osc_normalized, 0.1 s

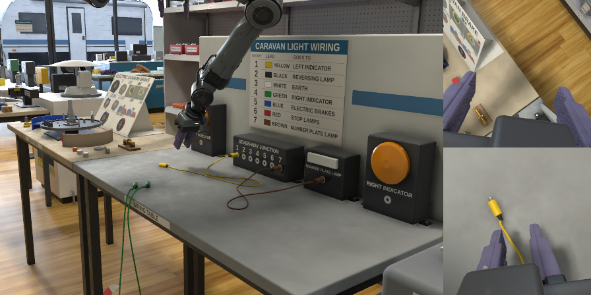R 381 -108 890, 19 47 -86, 91 -41 -3, 30. L 777 150 1337, 46 22 -86, 28 -96 -10, 94. Base. Camera -988 -899 1229, 88 41 -22, 43 -90 1

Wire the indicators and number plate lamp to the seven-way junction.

[-0.020, 0.041, -0.019, 0.005, -0.012, 0.113, 0.35, 0.000, 0.000, 0.000, 0.000, 0.000, 0.000, -1.00, 0.000, 0.000, 0.000]
